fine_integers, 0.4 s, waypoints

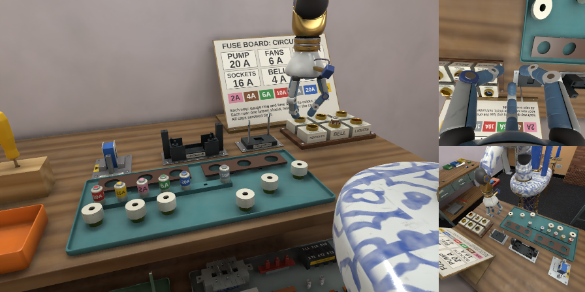R 532 16 127, 0 1 -100, 45 89 1, 31, tips 0 -24 147, 20 12 147, -20 12 147. Base. Camera -110 384 371, 88 -21 -43, -24 -97 -4
53249,1577,12696,-7216,-30557,-92,3149,0,-2406,14651,2029,1167,14671,-2046,1210,14659,0,0,0

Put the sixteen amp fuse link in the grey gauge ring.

47608,15466,12520,-7190,-30492,-109,3119,0,-2414,14650,2035,1181,14667,-1991,1170,14652,7,-13,0
